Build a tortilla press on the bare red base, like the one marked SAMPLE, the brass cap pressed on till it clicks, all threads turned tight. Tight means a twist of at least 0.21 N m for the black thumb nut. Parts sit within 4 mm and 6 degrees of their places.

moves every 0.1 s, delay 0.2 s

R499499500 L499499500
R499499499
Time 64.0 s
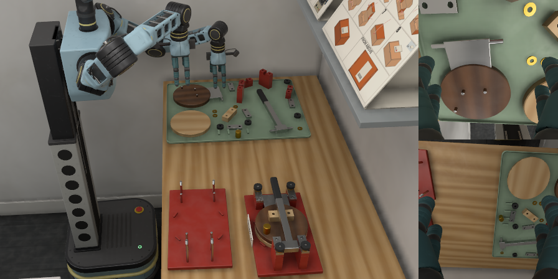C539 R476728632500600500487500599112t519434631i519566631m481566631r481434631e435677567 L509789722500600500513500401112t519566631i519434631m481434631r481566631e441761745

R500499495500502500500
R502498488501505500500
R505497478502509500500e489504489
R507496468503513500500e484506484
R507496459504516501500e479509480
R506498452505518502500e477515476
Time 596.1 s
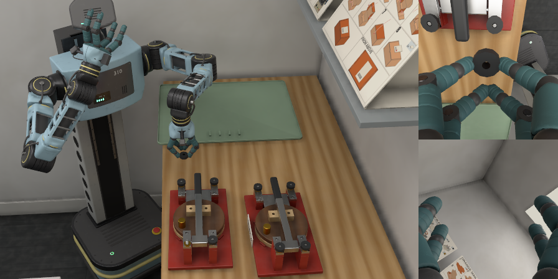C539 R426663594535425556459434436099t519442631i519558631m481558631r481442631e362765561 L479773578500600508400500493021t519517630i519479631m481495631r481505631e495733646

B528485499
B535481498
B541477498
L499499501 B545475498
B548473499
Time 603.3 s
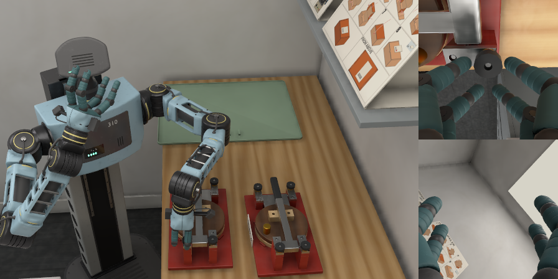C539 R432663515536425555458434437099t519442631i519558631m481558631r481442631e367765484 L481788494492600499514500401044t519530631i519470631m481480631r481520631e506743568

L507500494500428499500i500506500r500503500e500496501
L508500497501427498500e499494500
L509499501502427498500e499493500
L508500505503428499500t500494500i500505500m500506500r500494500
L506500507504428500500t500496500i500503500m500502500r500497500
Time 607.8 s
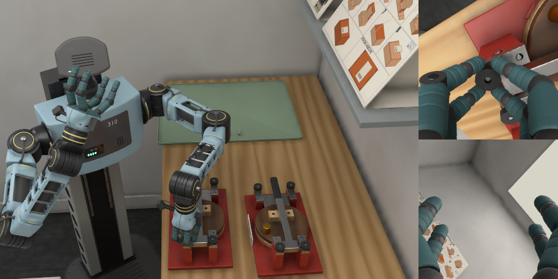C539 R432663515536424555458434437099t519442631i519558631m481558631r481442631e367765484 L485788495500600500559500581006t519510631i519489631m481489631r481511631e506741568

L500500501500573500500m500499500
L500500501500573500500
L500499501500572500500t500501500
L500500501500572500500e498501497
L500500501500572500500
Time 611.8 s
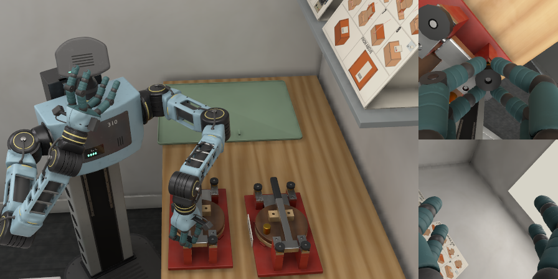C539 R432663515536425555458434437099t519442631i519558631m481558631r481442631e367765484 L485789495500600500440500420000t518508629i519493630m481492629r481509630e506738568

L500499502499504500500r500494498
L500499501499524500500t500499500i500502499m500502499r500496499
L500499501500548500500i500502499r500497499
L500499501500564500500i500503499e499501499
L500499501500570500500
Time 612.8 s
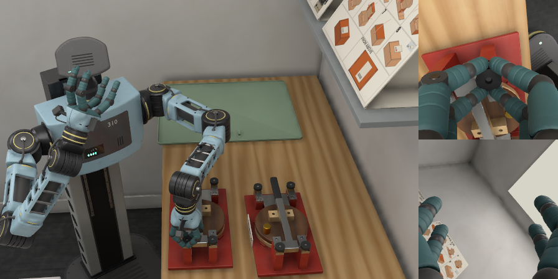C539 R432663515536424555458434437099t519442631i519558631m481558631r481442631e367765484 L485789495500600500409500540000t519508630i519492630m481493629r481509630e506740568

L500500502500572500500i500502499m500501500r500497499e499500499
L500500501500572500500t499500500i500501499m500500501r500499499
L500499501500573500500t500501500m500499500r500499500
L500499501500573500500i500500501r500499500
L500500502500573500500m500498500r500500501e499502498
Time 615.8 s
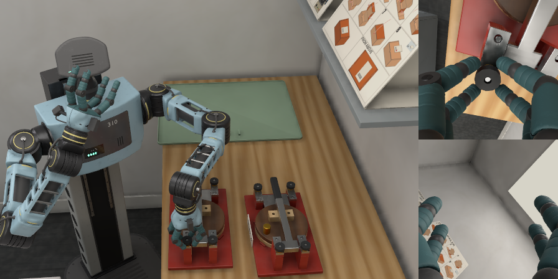C539 R432663515536425555458434437099t519442631i519558631m481558631r481442631e367765484 L485789495500600501585500552016t519516631i519484631m481483631r481516631e506741568

L500500501500427500500e499498499
L499500501499427500500
L499499501499427500500
L500499501499428500500
L500499502500428500500e499498499
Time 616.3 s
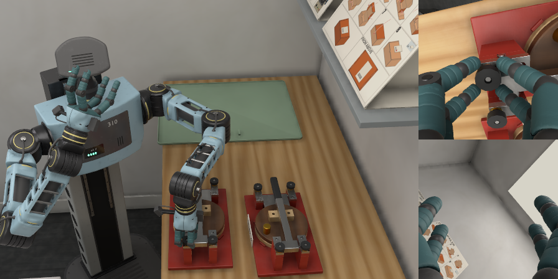C539 R432663515536424555458434437099t519442631i519558631m481558631r481442631e367765484 L485789495500600500491500600016t519516631i519484631m481483631r481516631e506740568

L500500502500428500500
L500499501500427500500
L500499501500427500500e499498500
L499499501500428500500
L499500502500428500500
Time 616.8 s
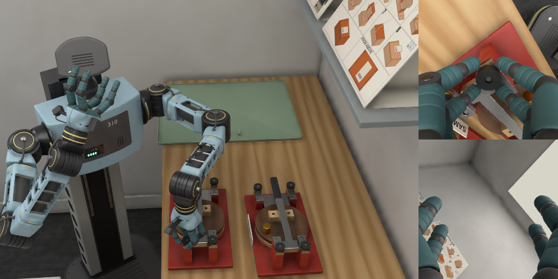C539 R432663515536425555458434437099t519442631i519558631m481558631r481442631e367765484 L485789495500600500407500536016t519516631i519484631m481483631r481516631e506740568

L499500502500428500500t500495500i500505500m500505500r500495500e499498499
L500500501500427500500
L500499501500431499500t500497500i500502500m500503500r500497500
L500499501500452499500t500495498i500508497m500509497r500492497
Lt500492497i500512495m500513495r500488495
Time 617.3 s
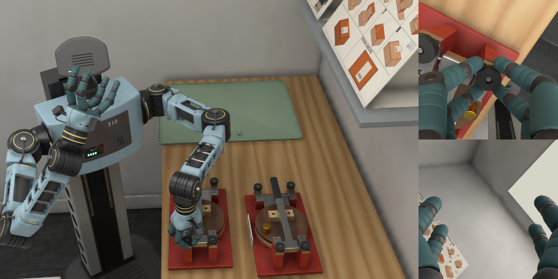C539 R432663515536425555458434437099t519442631i519558631m481558631r481442631e367765484 L485789495500600500425500434009t519512631i519488631m481487631r481513631e506739568

L500499501500492500500
Lt500496499i500506498m500507497r500493497
L500499501t500499500i500502500m500503499r500496499
Li500501500m500502499r500497499
L500499501499505500500
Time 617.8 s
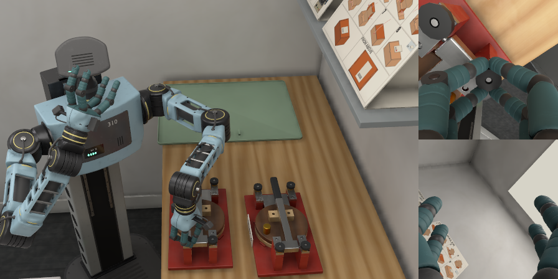C539 R432663515536425555458434437099t519442631i519558631m481558631r481442631e367765484 L485789495500600500441501419000t519508630i519493629m481492630r481509630e506739568

L500499501499525500500t499500500i500501500m500502500r500498500e500499500
L500500501500548500500t500501500i500500501m500501500
L500500501500564500500m500500501r500499500
L500500501500571500500e499500499
L500500501500572500500t500501501i500499500m500499500r500499500
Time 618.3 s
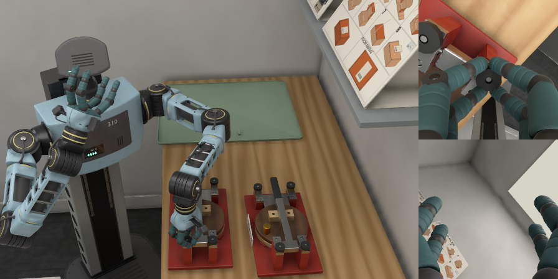C539 R432663515536425555458434437099t519442631i519558631m481558631r481442631e367765484 L485789495500600500411500454001t519509630i519492631m481492630r481510631e506739568

L500500501500573500500
L500500501500573500500r500499500
L500500502500573500500r500500499e500501500
L500500502500572500500
L500500502500572500500
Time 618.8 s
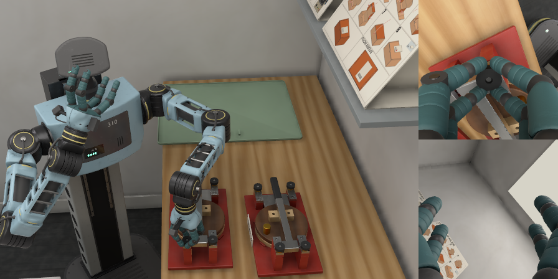C539 R432663515536425555458434437099t519442631i519558631m481558631r481442631e367765484 L485789495500600500419500559002t519509631i519491630m481491630r481510631e506740569

L500500501500573500500
L500500502500573500500e499503498
L500500501500573500500
L500500501500573500500
L500500501500573500500t499501500e498500498
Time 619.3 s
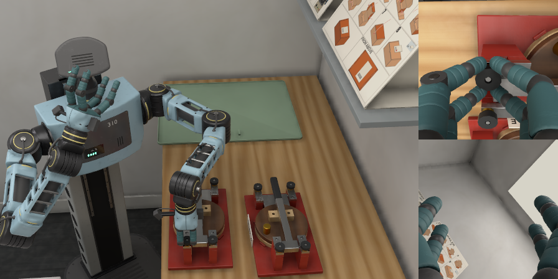C539 R432663515536424555458434437099t519442631i519558631m481558631r481442631e367765484 L485789495500600500517501599003t519509631i519490631m481491630r481510630e506741569

L500500502500572500500
L500500501500572500500
L500500501500572499500
L500500501500573499500e498500498
L500500502500573500500
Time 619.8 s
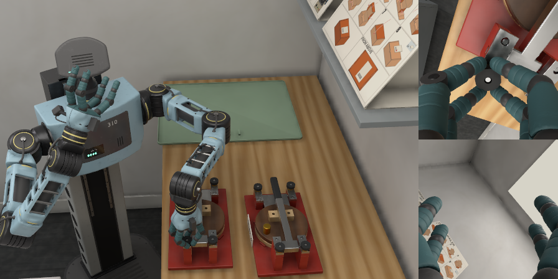C539 R432663515536425555458434437099t519442631i519558631m481558631r481442631e367765484 L485789495499600500596500529003t519509631i519490631m481491630r481510630e506742568

L500500501500573500500
L500500501500573500500e499499500
L500499501500573500500
L500499502500572500500
L500500501500572500500t500502500i500498500m500498500r500501500
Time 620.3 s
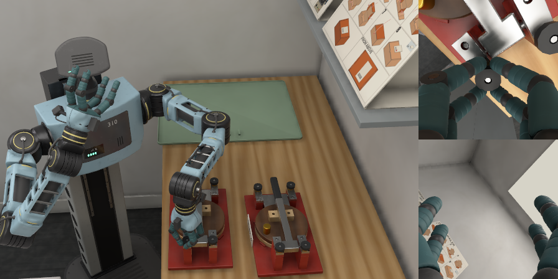C539 R432663515536425555458434437099t519442631i519558631m481558631r481442631e367766484 L485789495500600500568500427003t518509631i519490631m481491630r481510630e506741568

L500500502499565500500t500505501i500495501m500495501r500504501
L500500502499524500500t500506501i500494501m500493501r500506501e500498499
L500499502500477500500t500506501m500493501
L500499501500444500500t500504500i500497500m500494500
L499500501500431500500t500501500m500498500
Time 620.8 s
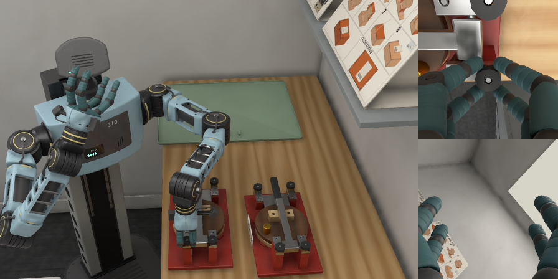C539 R432663515536424555458434437099t519442631i519558631m481558631r481442631e367765484 L485789495500600500515500401014t519515631i519485631m481485631r481515631e506742568

L499500501500428500500e499500499
L500499501500427500500
L500499501500427500500
L500499501500428500500e499498500
L500499501500428500500
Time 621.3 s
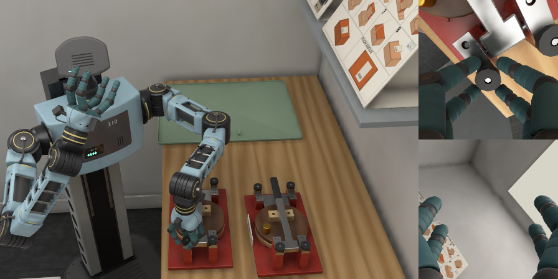C539 R432663515536424555458434437099t519442631i519558631m481558631r481442631e367765484 L485789495500600500594500467016t519516631i519484631m481483631r481516631e506742568

L500499501500428500500
L500500502500427500500
L500500502500427500500e499499498
L500500502500427500500
L499499501500428500500
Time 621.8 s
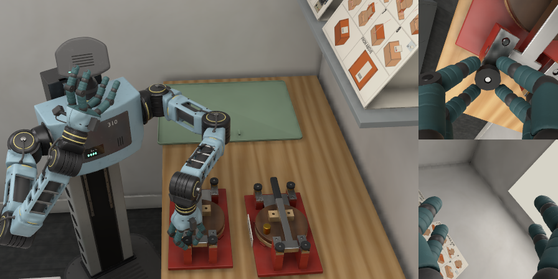C539 R432663515536425555458434437099t519442631i519558631m481558631r481442631e367765484 L485789495500600500572500569016t519516631i519484631m481483631r481516631e506741568

L499499501500428500500e499497500
L500499501500428500500
L500499501500427500500
L500499502500427500500
L500500502499428500500e500499499
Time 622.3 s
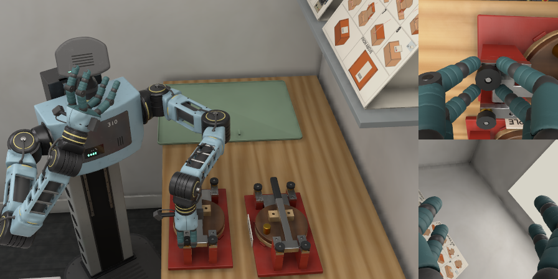C539 R432663515536424555458434437099t519442631i519558631m481558631r481442631e367765484 L485789495500600500470500595016t519516631i519484631m481483631r481516631e506740568

L500500501499428500500
L499499501500428500500
L499499502500427500500e499498499
L499499502500427500500
L500500501500427500500t500495500i500505500m500505500r500495500
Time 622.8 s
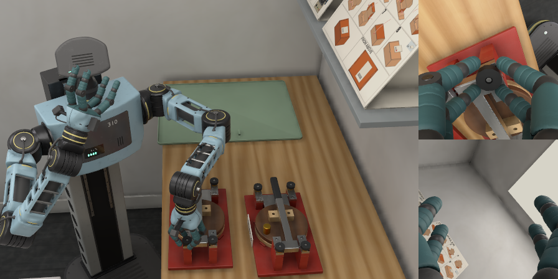C539 R432663515536425555458434437099t519442631i519558631m481558631r481442631e367765484 L485789495500600500401500516016t519516631i519484631m481483631r481516631e506740568

L500500501500428500500e498497498
L500500501500432500500m500505500
L500499501500452499500t500495498i500507498m500507498r500493498
Lt500492497i500510496m500510496r500489496
L500499501500492500500t500494498i500508497m500509497r500492497
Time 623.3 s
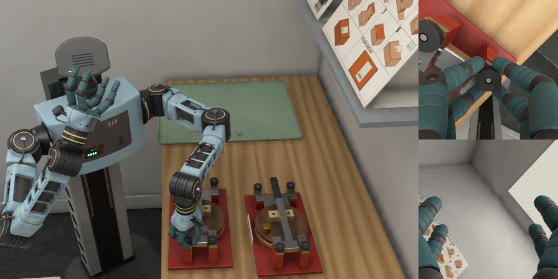C539 R432663515536425555458434437099t519442631i519558631m481558631r481442631e367765484 L485789495500600500435500424006t519511631i519489631m481488631r481511631e506739569

Lt500498500i500502499m500503499r500497499
Li500502499r500497499
L500499501500504500500t500501500i500501500m500501500r500499500
L500499501500525500500i500500501m500501500
L500499501500548500500t500501500i500499500r500499499
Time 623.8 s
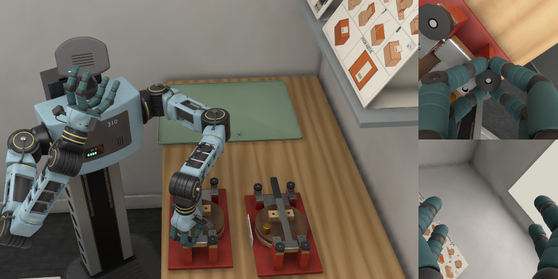C539 R432663515536425555458434437099t519442631i519558631m481558631r481442631e367765484 L485789495500600500439500420000t519508631i519492630m481491630r481509631e506739568

L500500501500564500500m500499500r500499499e499501499
L500500502499570500500
L500499502499572500500r500499500
L500499501500573500500t500501500i500499500
L500499501500573500500e498501497
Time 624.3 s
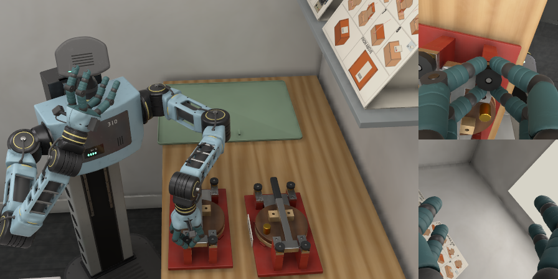C539 R432663515536424555458434437099t519442631i519558631m481558631r481442631e367765484 L485789495500600500400500497002t519509630i519491630m481491630r481510631e506740569

L500499502500573500500
L500499502500573500500
L500500502500573500500i500501500m500501500r500498499e499502498
L500500501500572500500t499500500i500502500
L500500501500572500500r500498499
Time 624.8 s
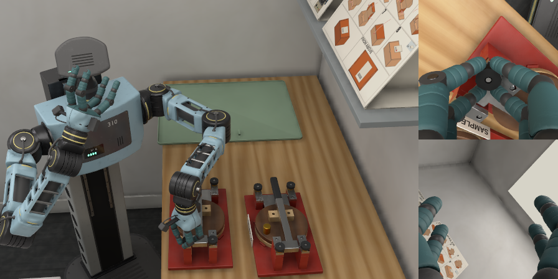C539 R432663515536424555458434437099t519442631i519558631m481558631r481442631e367765484 L485789495500600500453500588003t519509630i519490630m481491630r481510631e506741569

L500499502500572500500e498500497
L500500502500573500500
L500500502500573500500i500501500r500499500
L500499501500573500500m500500499e498500498
L500500501500572500500t500501501m500499500
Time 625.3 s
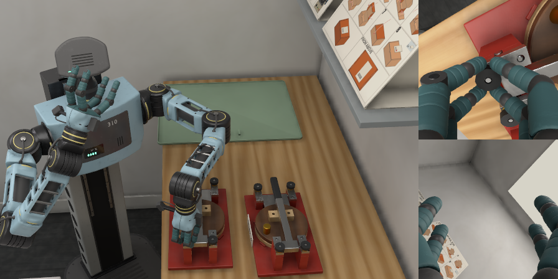C539 R432663515536424555458434437099t519442631i519558631m481558631r481442631e367765484 L485789495500600500558500582003t519509630i519490631m481491631r481509631e506741568

L500500501500572500500i500500499r500500499
L500500501500573500500
L500500501500573500500e498499498
L500499502500573500500
L500499502500572500500
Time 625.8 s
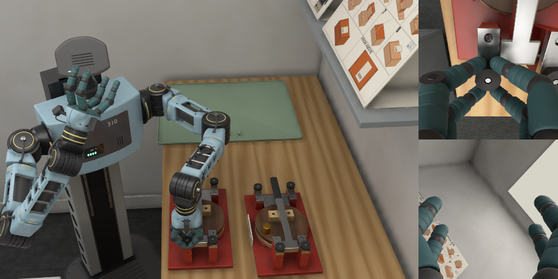C539 R432663515536425555458434437099t519442631i519558631m481558631r481442631e367765484 L485789495500600501599501485004t519509631i519490630m481490630r481510630e506742568

L500499502500572500500i500501500
L500500502499572500500e500502499
L500499502499573500500t500502500i500499501m500499501r500501501
L500499501499565500500t500505500i500496501m500496501r500504501
L500500501500524500500t500506501i500494501m500494501r500506501e498499498
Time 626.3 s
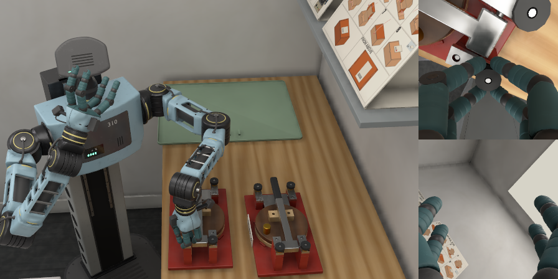C539 R432663515536424555458434437099t519442631i519558631m481558631r481442631e367765484 L485789495500600500531500405004t519510631i519490631m481490630r481510630e506742568

L500500501500477500500t500506500i500494500m500492500r500506500
L500499502500445500500t500513500i500486500m500482500r500514500
L500499502500432500500m500486500
L500499501500429500500m500491500e499497500
L500500501500429500500m500498500
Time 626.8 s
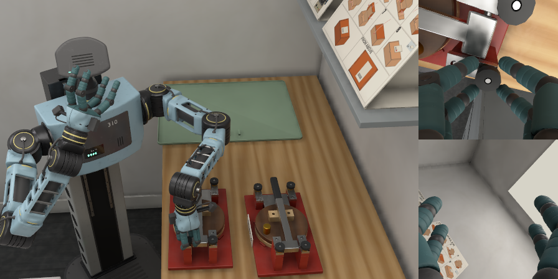C539 R432663515536425555458434437099t519442631i519558631m481558631r481442631e367765484 L485789495500600500553500415031t519524631i519477631m481475631r481523631e506742568

L499499501500429500500
L500500501500429500500
L501499499499429500500
L502500498498428499500e499497500
L503500498497428499500
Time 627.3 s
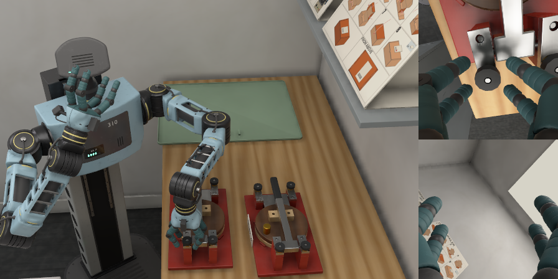C539 R432663515536425555458434437099t519442631i519558631m481558631r481442631e367765484 L485789494500600500600500507038t519527631i519473631m481473631r481527631e506742568

L505499499497429498500
L507499501497429498500
L508499503498429497500e499498499
L507499506499429497500e499495500
L506498509499429497500
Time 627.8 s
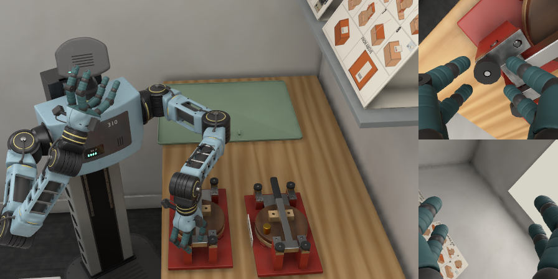C539 R432663515536424555458434437099t519442631i519558631m481558631r481442631e367765484 L488789494505600498539500592038t519527631i519473631m481473631r481527631e506741569

L502499510500429497500
L498499511500428498500
L495500510500428499500e498499498
L493500509500429500500
L491499507500429500500
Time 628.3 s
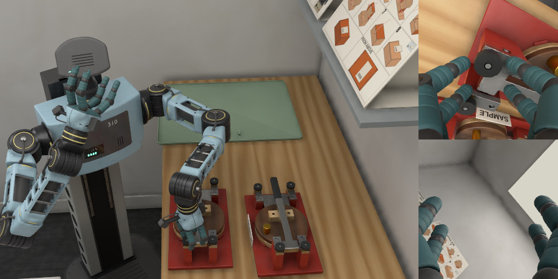C539 R432663515536425555458434437099t519442631i519558631m481558631r481442631e367765484 L489789498507600505436500577038t519527631i519473631m481473631r481527631e506740568

L491499505500433500500t500495500i500505500m500505500r500495500
L493499503500453500500
L496500502500476500500t500495500i500505500m500505500r500495500
Lt500495500i500505500m500505500r500495500
Lt500499500i500505500m500505500r500495500
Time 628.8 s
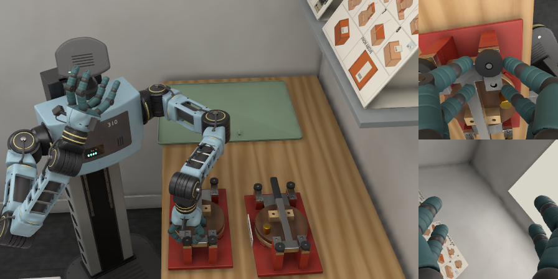C539 R432663515536425555458434437099t519442631i519558631m481558631r481442631e367765484 L485789499501600508400500504029t519522631i519477631m481478631r481523631e506740568

Li500505500m500505500r500495500
Lt500501500i500500499m500505500r500495500
Lm500505500r500495500
Lm500505500r500495500
Lm500505500r500495500
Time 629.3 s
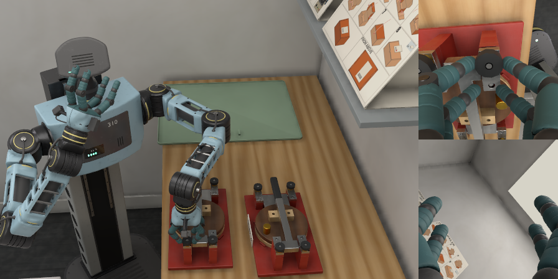C539 R432663515536425555458434437099t519442631i519558631m481558631r481442631e367765484 L485789499500600508400500503027t519522631i519479631m481485631r481516631e506741568

Lm500505500r500495500
Li500500501m500505500r500495500
Lm500505500r500495500
Lm500505500r500495500
Lt500495498i500507498m500506497r500494497
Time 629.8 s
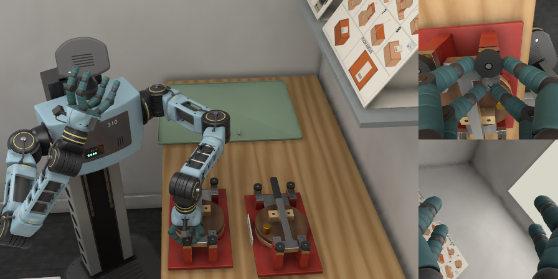C539 R432663515536425555458434437099t519442631i519558631m481558631r481442631e367765484 L485789499500600508400500503028t519522631i519478631m481492631r481509631e506741568

Lt500485495i500521492m500518490r500482490
Lt500478491i500532484m500528481r500472481
Lt500476490i500534482m500530479r500470479
L500499501500503500500t500477490m500530479
L503499501500521500500
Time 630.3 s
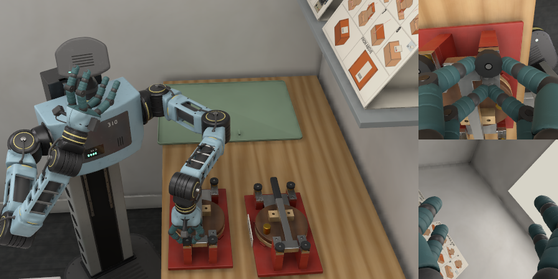C539 R432663515536425555458434437099t519442631i519558631m481558631r481442631e367765484 L485789499500600508400500503022t519519630i519481631m481495630r481505630e506741568

L506499500499537500500e500497500
L505499500499534500500
L503498501500519500500
L501498501500507500500
hold
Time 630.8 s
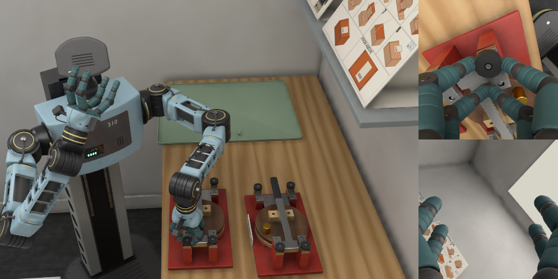C539 R432663515536424555458434437099t519442631i519558631m481558631r481442631e367765484 L487789499503600507408500539022t519519630i519481631m481495630r481505630e506740569

hold
L503499499500524500500
L506499497500548500500
L507499494500565500500
L506499493500566500500e499500499
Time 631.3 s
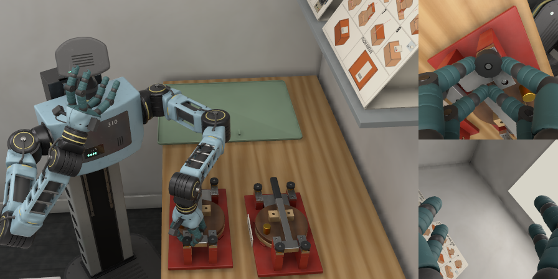C539 R432663515536425555458434437099t519442631i519558631m481558631r481442631e367765484 L488789498505600507421500562022t519519630i519481631m481495630r481505630e506740568

L503498495500547500500e499497500
hold
hold
hold
hold
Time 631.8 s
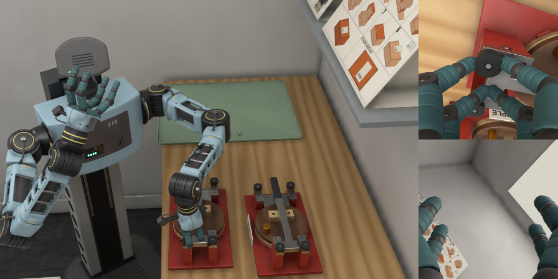C539 R432663515536425555458434437099t519442631i519558631m481558631r481442631e367765484 L489789496508600503471500596022t519519630i519481631m481495630r481505630e506740568

hold
hold
hold
hold
L499497502
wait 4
L500497498500525501500
L500498494500549501500
L498498492500566501500
L497497492500566500500e499499500
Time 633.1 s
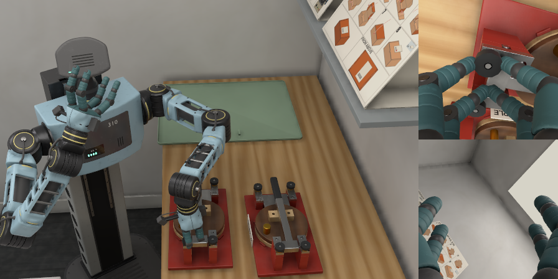C539 R433663515536425555458434437099t519442631i519558631m481558631r481442631e367765484 L490789495508600501486500599022t519519630i519481631m481495630r481505630e506740568

L497497495499548500500
hold
hold
hold
hold
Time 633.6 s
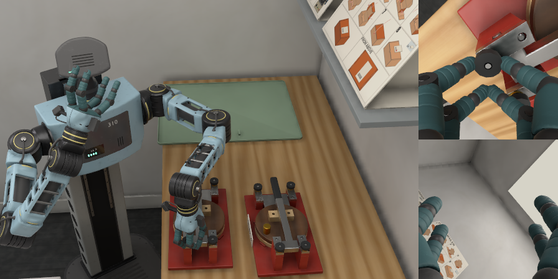C539 R432663515536425555458434437099t519442631i519558631m481558631r481442631e367765484 L489789492507600495554500584021t520518630i519481631m481495630r481505630e506740569

L497497499501521500500
L495497497501538500500i501534481
L495498498500535500500i501534481
L497498500500520500500i501533481
Li501533481
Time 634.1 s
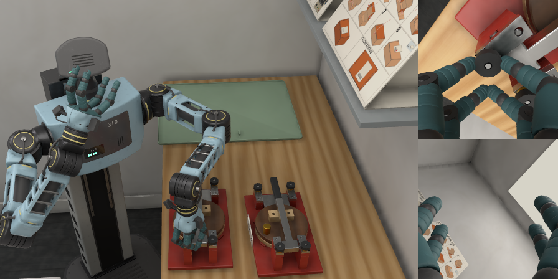C539 R433663515536425555458434437099t519442631i519558631m481558631r481442631e367765484 L488789491506600494575500567021t520518630i519481631m481495630r481505630e506741568

Li502533482
Li502533482
L499498502500503501500i502533482
L497498501500514501500i502533482
L496498500500523500500i502533482
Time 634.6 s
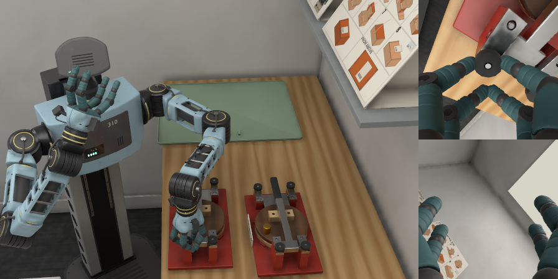C539 R432663515536425555458434437099t519442631i519558631m481558631r481442631e367765484 L488789491505600493581500559021t520518630i519481631m481495630r481505630e506741568

L496498500500521500500i502534481
L498498501500513500500i502534481
Lt498478490i502533482
Li503533481
Li503534481
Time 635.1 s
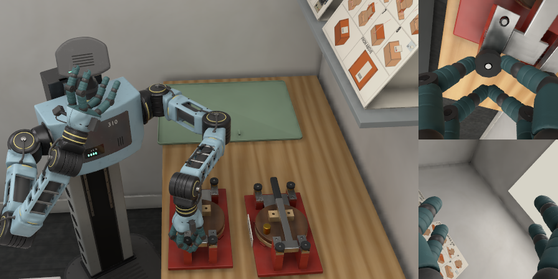C539 R433663515536425555458434437099t519442631i519558631m481558631r481442631e367765484 L487789490503600492592500540022t520518630i519481631m481495630r481505630e506741568

L499498502500499500500i503534481
L500498502500491500500i503534481
L502498503500484500500t499483494i503526488m500523486r500477486e498497497
L501498502500486500500t500494498i501509497m500508496r500492496
Lt500501500i500499500m500499500r500501500
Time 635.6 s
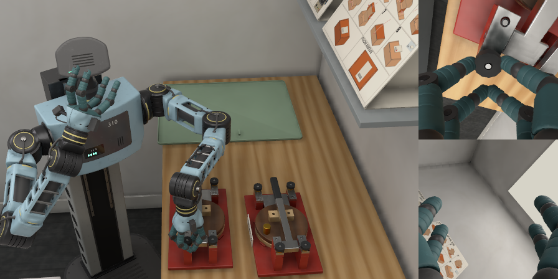C539 R433663515536425555458434437099t519442631i519558631m481558631r481442631e367765484 L487789491504600492588500548022t520519630i519481631m481495630r481505630e506741569

Lt500503500i500497500m500497500r500503500
Lt500504500i500495500m500495500r500505500
Lt499511500i500489500m500482500r500518500
L500499502i500493500m500482501
Lt499503500i500498500r500514500
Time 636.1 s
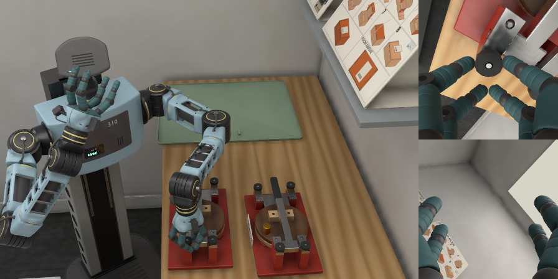C539 R432663515536425555458434437099t519442631i519558631m481558631r481442631e367765484 L487789491504600493584500554034t520525631i519475631m481488631r481512630e506741568

Lt499497500m500493500r500507500
hold
hold
L500498501m500499500
L500495501
L499483503
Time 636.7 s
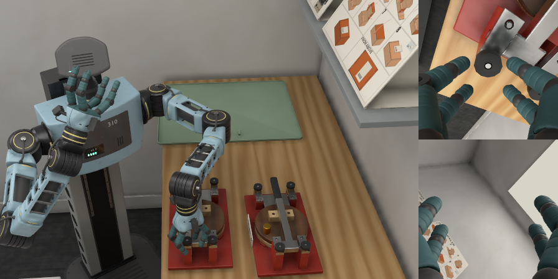C539 R432663515536425555458434437099t519442631i519558631m481558631r481442631e367765484 L487789491504600493584500554038t518527631i519473631m481474631r481526631e506741569

L497473509t500506500i500494500m500493500r500507500
L492471528t500516500i500484500m500484500r500517500
L486476549501501500500i500485500m500485500e522489529
L482480565
L481484573501501500500
